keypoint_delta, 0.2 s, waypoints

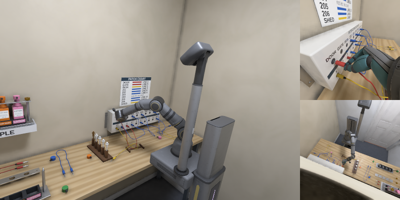R -190 589 1364, -47 71 52, 74 0 67, 0, tips 12 32 105, 14 45 106, 5 36 58. Base. Camera 777, 3 26 96, 99 -11 0

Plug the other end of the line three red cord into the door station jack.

R487499515496500497503500503t503522492i504479491m500500497 B500501500
